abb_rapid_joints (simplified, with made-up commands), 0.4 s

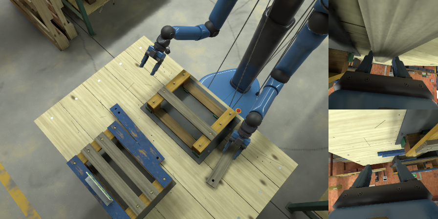R joints 17 10 110 19 -71 -20, 630 -313 149, 78 8 -62, -9 100 0, 69. L joints 10 5 95 0 -50 0, 627 310 23, 75 13 -65, -17 99 0, 53. Torso joints 708. Base. Camera 1083 278 1328, -27 -28 -92, -71 70 0
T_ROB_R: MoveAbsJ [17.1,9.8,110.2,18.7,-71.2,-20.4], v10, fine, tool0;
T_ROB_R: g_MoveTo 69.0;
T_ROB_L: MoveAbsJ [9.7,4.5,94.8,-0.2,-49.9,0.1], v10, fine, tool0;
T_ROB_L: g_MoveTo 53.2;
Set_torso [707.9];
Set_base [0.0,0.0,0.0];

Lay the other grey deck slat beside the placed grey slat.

T_ROB_R: MoveAbsJ [17.1,9.7,110.2,18.7,-71.2,-20.4], v10, fine, tool0;
T_ROB_L: MoveAbsJ [10.0,4.9,105.2,2.3,-60.9,-2.9], v200, fine, tool0;
T_ROB_L: g_MoveTo 43.3;
